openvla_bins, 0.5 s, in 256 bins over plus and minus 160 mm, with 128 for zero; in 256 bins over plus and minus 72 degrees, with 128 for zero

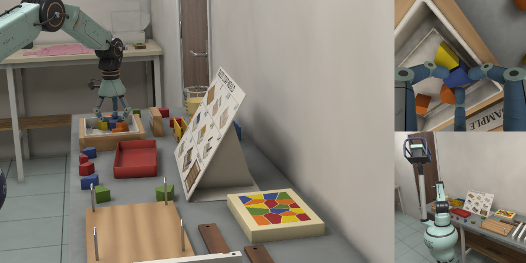R -288 -39 2247, 3 95 30, 87 -17 46, 35, tips 0 -28 133, 20 11 133, -23 13 134. Base. Camera 586, -3 -96 -26

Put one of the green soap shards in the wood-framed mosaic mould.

128 123 127 128 128 128 69 128 129 128 129 129 128 128 128 128 128 128 128
